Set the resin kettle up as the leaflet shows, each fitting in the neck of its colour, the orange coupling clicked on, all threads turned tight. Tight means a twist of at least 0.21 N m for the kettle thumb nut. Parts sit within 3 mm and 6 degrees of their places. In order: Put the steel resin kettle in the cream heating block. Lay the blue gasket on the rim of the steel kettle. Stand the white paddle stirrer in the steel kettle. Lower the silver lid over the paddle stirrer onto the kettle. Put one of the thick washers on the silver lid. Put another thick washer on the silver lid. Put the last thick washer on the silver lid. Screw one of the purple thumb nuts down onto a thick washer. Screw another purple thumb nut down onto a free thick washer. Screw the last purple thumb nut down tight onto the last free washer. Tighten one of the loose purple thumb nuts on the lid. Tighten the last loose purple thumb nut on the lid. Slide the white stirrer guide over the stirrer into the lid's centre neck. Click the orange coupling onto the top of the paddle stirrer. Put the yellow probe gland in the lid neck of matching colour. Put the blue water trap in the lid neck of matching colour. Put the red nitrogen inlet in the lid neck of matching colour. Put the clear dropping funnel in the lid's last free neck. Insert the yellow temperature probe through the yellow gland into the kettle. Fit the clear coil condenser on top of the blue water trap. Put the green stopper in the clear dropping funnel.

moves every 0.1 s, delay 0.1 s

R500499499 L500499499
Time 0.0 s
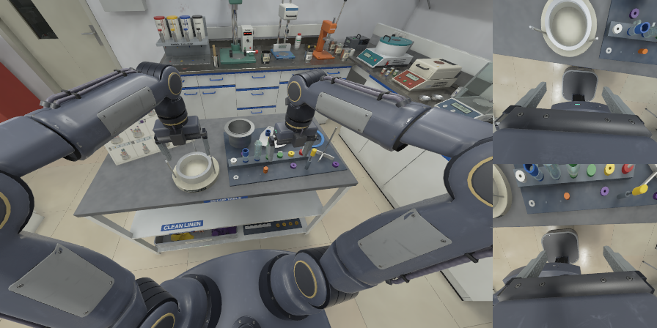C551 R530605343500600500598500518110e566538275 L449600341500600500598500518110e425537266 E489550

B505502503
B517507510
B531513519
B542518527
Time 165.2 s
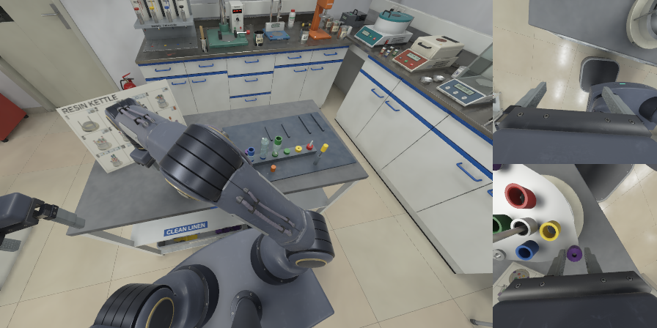C555 R421628335500600500480500402036e481551288 L388598271500600500593500537110e415544198 E478555

R502499499500447500500
R501499499500448500500
R501499500500448500500
R501499500500447501500
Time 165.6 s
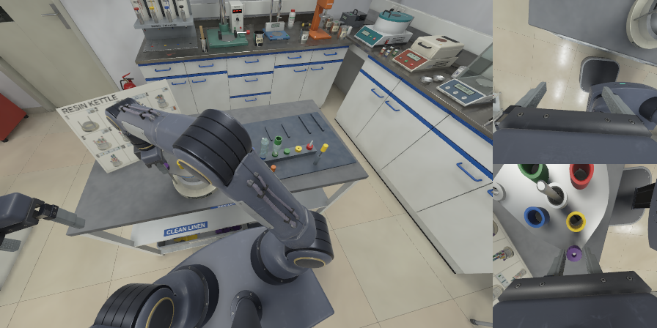C555 R421628335500600500554500416036e484550293 L388598271500600500593500537110e415544198 E478555

R501500499500447501500
R502500499500448500500
R502499500501449500500
R501499500501448501500
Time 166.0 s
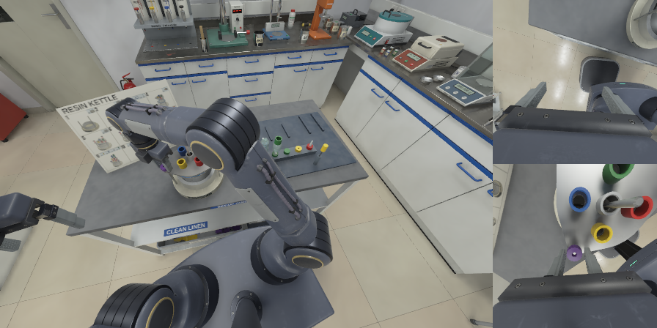C555 R421628335500600500598500479036e488550299 L388598271500600500593500537110e414544197 E478555

R501499499500447500500
R502499499500447500500
R501499500500448500500
R501499499500448500500
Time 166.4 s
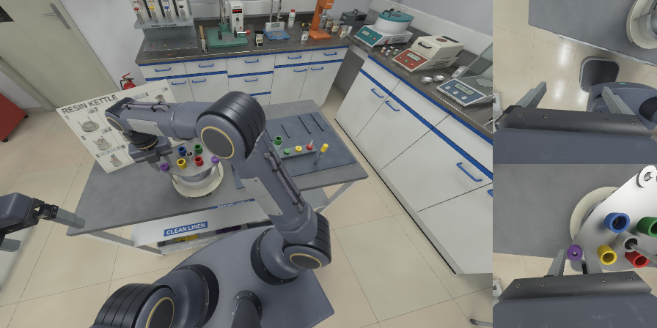C555 R421628335500600500583500555036e490550305 L388598271500600500593500537110e415544197 E478555

R501500499500448500500
R502500500500448501500
R502499500500447501500
R501499499501447501500
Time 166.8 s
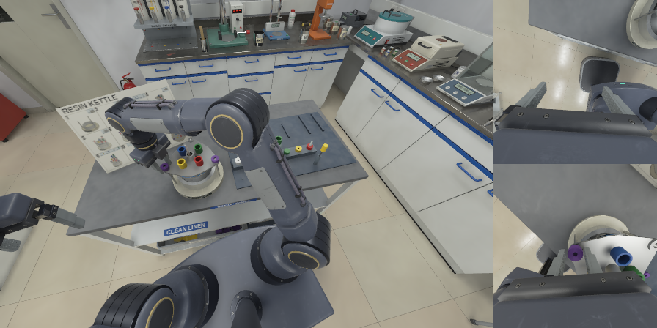C555 R421628335500600499521501598036e493552310 L388598271500600500593500537110e414544197 E478555

R501499499501448500500
R501499499500448500500
R501499500500447500500
R501500500500449500500
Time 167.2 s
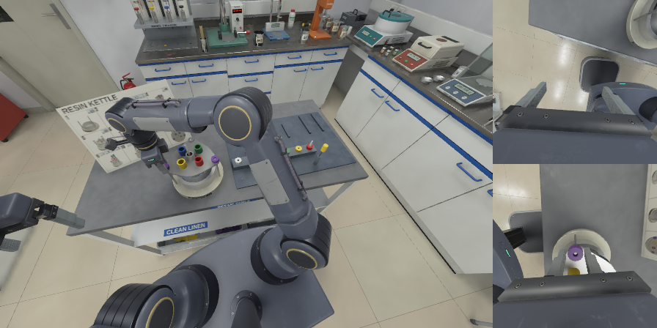C555 R421628335500600499445500583036e495554315 L388598271500600500593500537110e414544197 E478555

R502500499500448500500
R502499499500448501500
R501499499500447501500
R501500500501447501500
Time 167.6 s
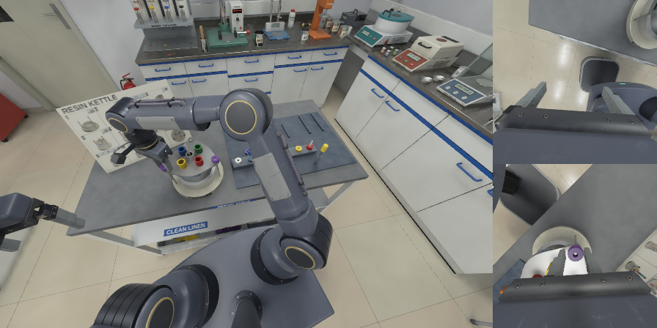C555 R421628335500600499402500520036e497556320 L388598271500600500593500537110e414544197 E478555

R501500499501448500500
R502499499500448500500
R501499500500448500500
R501499500500448501500
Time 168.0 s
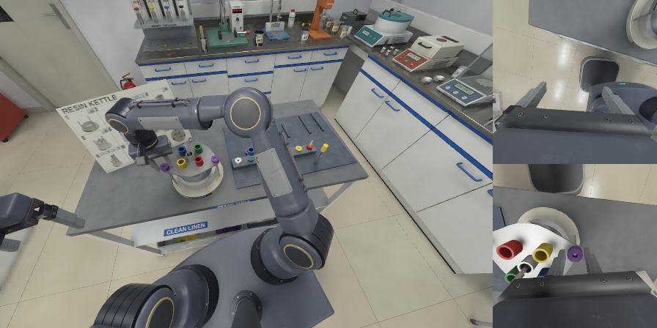C555 R421628335500600500417500445036e498559324 L388598271500600500593500537110e414544197 E478555

R502499499500460501500
R502499499500481500500
R501499499500495500500
hold
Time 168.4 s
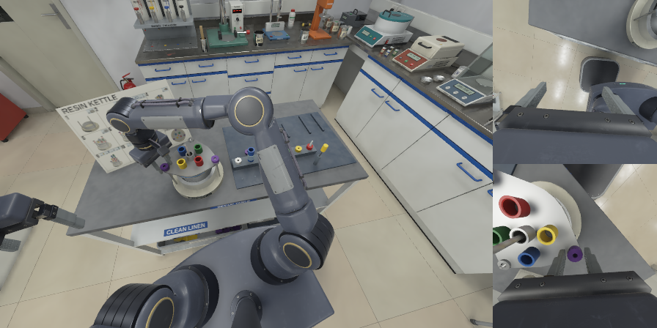C555 R421628335500600500450500413036e498561326 L388598271500600500593500537110e414544197 E478555

R501500500500500500464
hold
hold
hold
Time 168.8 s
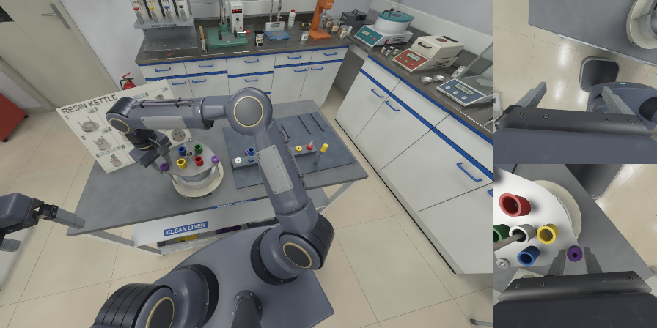C555 R421628335500600500451500413036e498561326 L388598271500600500593500537110e414544197 E478555

hold
hold
R502499499500512500500
R502499499500534500500
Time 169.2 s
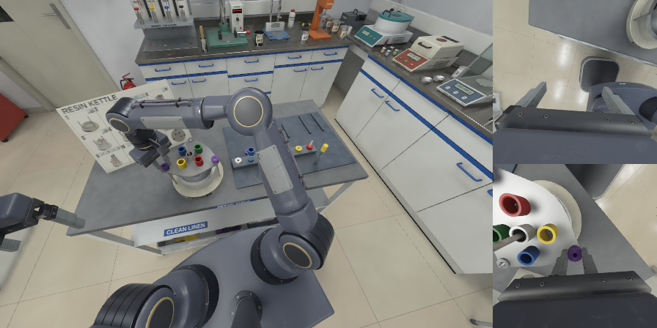C555 R421628335500600500449500414026e498561326 L388598271500600500593500537110e414544197 E478555

R502499499500550500500
R502499499500554500500
R502499499500554500500
R502499499500555500500
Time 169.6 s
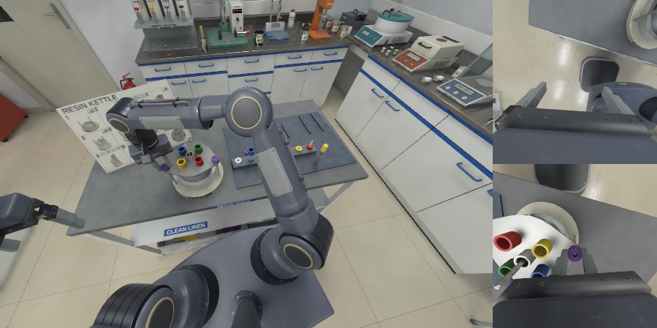C555 R421628335500600500405499469026e497557321 L388598271500600500593500537110e415544197 E478555

R502499499500554500500
R502499499499553500500
R502499499499555500500
R502499499499555500500
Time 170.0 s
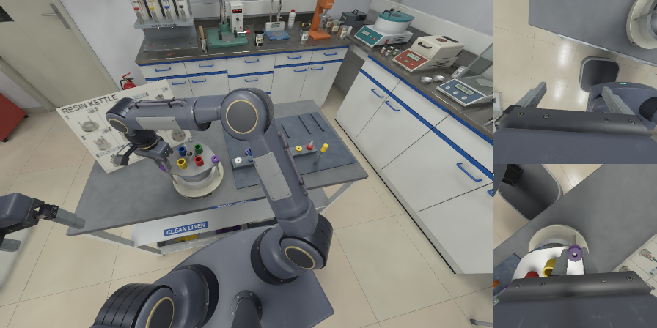C555 R421628335499600500412499548026e496554316 L388598271500600500593500537110e415544197 E478555

R502499499499554499500
R502499499499553499500
R502499499499554499500
R503499499499555499500
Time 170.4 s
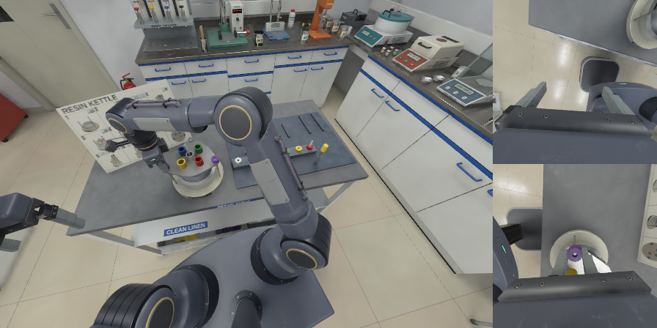C555 R420629335499600500474500597026e494552311 L388598271500600500593500537110e415544197 E478555

R503499499499554500500
R503499499499555500500
R503499498499554500500
R502499498499554500500
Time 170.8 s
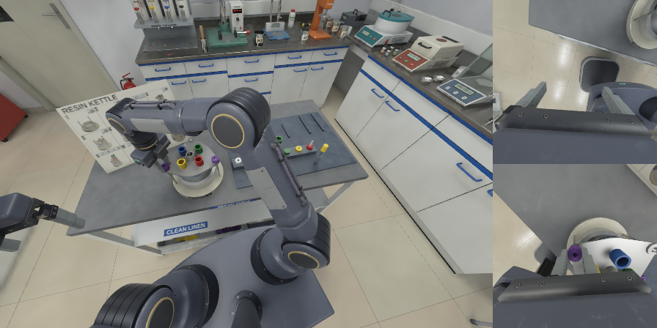C555 R421629335499600501553500585026e492550306 L388598271500600500593500537110e415544197 E478555

R502499498498554500500
R502499498498553500500
R502499498499554500500e491499485
R502499498499554500500
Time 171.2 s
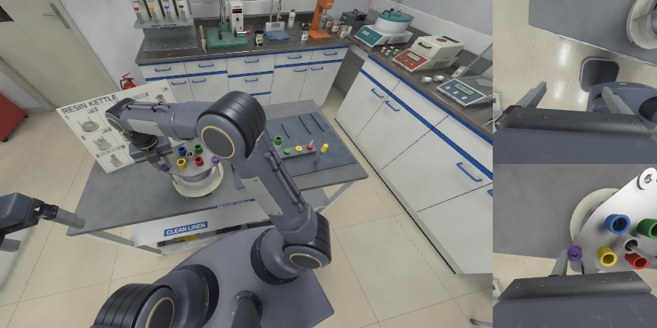C555 R421629335500600500598500520026e488550300 L388598271500600500593500537110e415544197 E478555

R502499498499554500500
R502499498499554500500
R502499498499554500500
R502499498499554500500
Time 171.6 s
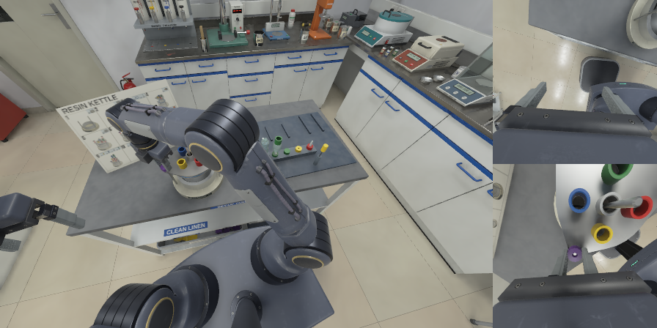C555 R421629335500600500582500442026e485550294 L388598271500600500593500537110e415544197 E478555

R501499498499554500500
R501499498499555500500
R501499498499555500500
R501499498499555500500
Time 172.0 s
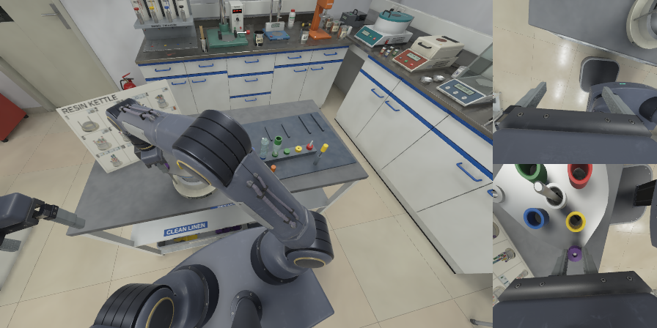C555 R421629335499600500515500401026e481551289 L388598271500600500593500537110e415544197 E478555

R501499499499543500500
R501499499499521500500
hold
hold
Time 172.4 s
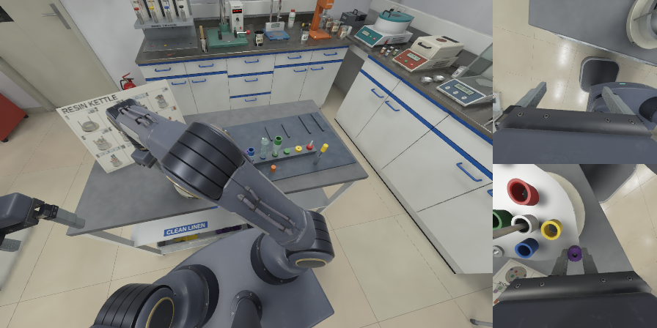C555 R421629335499600500466500406026e480552286 L388598271500600500593500537110e415544198 E478555

hold
hold
hold
R501499498
hold
hold
R501499498500500500510
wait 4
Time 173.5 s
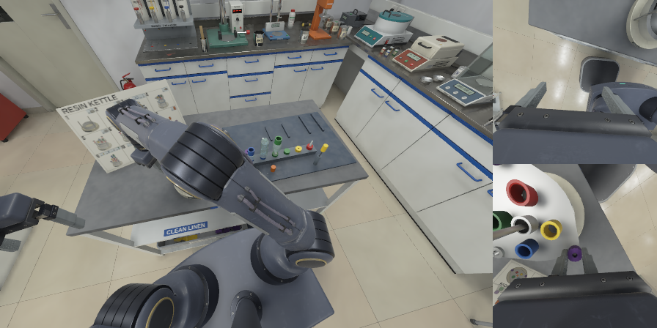C555 R421629335499600500466500406028e479552286 L388598271500600500593500537110e414544197 E478555

hold
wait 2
R501499500
R501497500
R501486500
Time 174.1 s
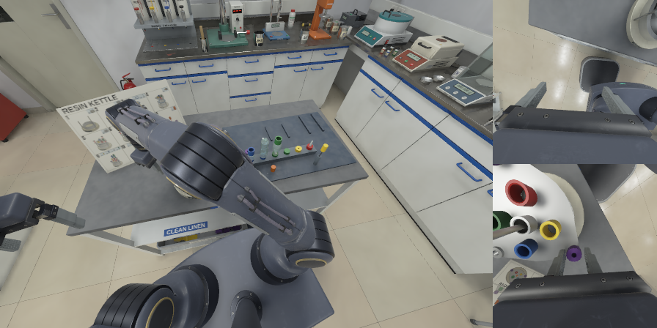C555 R420629335500600500466500406036e479552286 L388598271500600500593500537110e415544198 E478555

R503474500500499500506
R510467504500495500500
R518465510500490500500
R525468514500486500500
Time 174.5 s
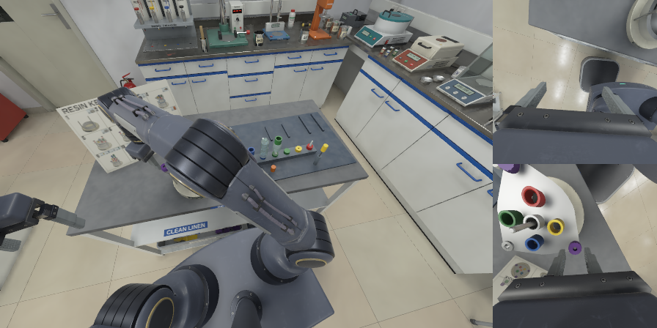C555 R423617336500600500471500404036e484548287 L388598271500600500593500537110e415544198 E478555

R527473515500484500500
R526480514500486500500
R522487512500490500500
R520493511500491499500
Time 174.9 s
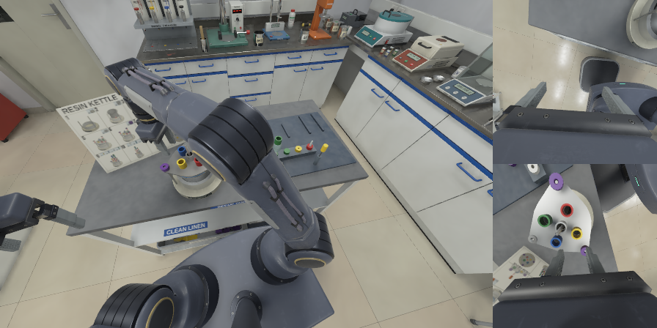C555 R433607343499600500492500400042e492544290 L388598271500600500593500537110e414544198 E478555

R521497511500490499500
R522503512500491500500
R524507513500492500500
R522509512500489500500
